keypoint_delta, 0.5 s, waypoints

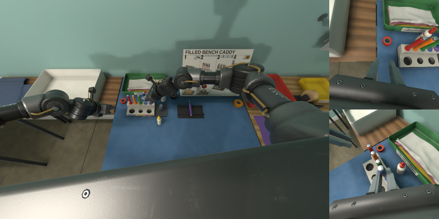R -118 579 434, -66 71 25, 35 0 94, 13. L -317 597 374, 13 82 56, 98 -1 -22, 28. Camera 703, 0 86 51, 100 0 0

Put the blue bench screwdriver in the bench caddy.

R500508501504499511495500487 L500500500
